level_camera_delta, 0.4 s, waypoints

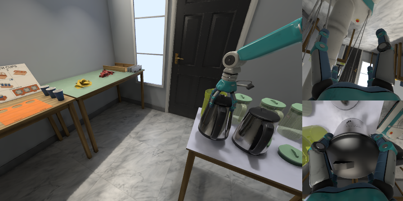R 355 296 524, 1 100 1, -94 1 -33, 109, tips 0 -63 124, 60 0 123, 0 60 123, -62 0 123. L -200 605 -298, 42 69 59, -70 66 -27, 126, tips 0 73 123, 73 0 123, 0 -73 123, -73 0 123. Base. Head -35 28. Camera 1293, 0 47 88, 100 0 0

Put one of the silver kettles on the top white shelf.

R479402468500484500485t500542497i439501483m500438481r562501484 L500500499 B500500500
